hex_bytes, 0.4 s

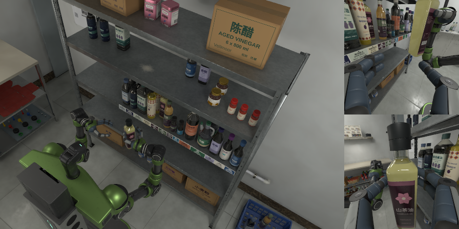R -157 1320 1030, -55 1 84, 84 -1 55, 51, tips 0 -32 144, 12 37 146, -12 36 146. L -306 1422 1118, 98 17 -7, -7 0 -100, 75, tips 0 46 146, 12 -46 146, -12 -46 146. Base. Camera 2442, 6 74 67, 100 -8 0

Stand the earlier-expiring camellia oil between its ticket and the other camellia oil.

808A7B90144F7F5818B6680080080080080080080080080069955974CB778A077B683800800800800800800800800800800800800
